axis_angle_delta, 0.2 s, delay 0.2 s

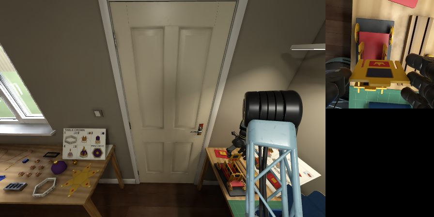R 722 -175 236, 1 -3 -100, 31 -95 3, 85, tips 0 -56 176, 30 48 178, 0 53 178, -30 47 178. Base. Camera 28 227 941, 85 23 -47, 25 -97 0

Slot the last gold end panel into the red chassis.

position: 0.5 1.7 -1.4; rotation: -0.06 0.04 -1.00 1.6; gripper: 7.0; thumb: 0.0 0.2 -0.1; index: 0.0 0.0 0.0; middle: 0.0 -0.3 0.0; ring: 0.0 0.0 0.0
base: 0.0 0.0 0.0
